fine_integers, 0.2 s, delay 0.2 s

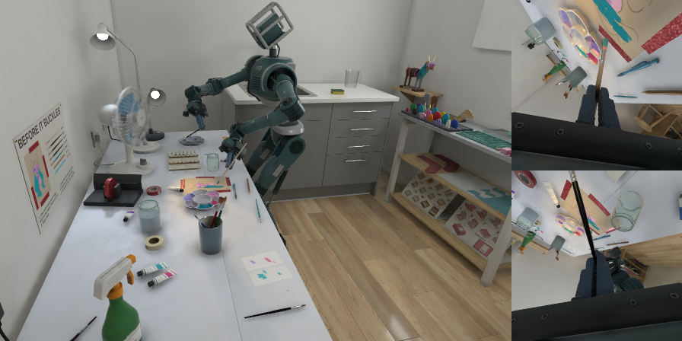R 449 275 205, -14 76 -63, -63 -56 -53, 3. L 356 529 102, 33 81 -48, -82 -1 -58, 7. Base. Camera 573 1831 685, -23 -88 -42, -97 23 3
44938,27509,20525,-21973,7135,5250,327,35624,52919,10234,-17000,12103,2842,665,0,0,0

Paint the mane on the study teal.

44964,27543,20497,-21976,7135,5247,0,39450,61055,11115,-16994,12098,2818,0,7,18,0
